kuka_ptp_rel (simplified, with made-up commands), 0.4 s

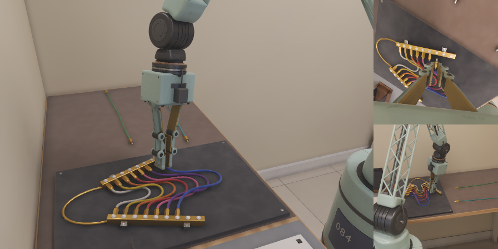R joints 36 29 124 29 31 5, 568 -285 54, 14 21 -97, -90 -37 -21, 11. Torso joints 7. Base. Camera 751 384 547, -31 -82 -48, -94 34 2

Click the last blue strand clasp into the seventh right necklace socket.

PTP_REL {A1 0.14, A2 0.23, A3 0.01, A4 0.56, A5 -0.03, A6 -0.13}
GRIP(0.3)
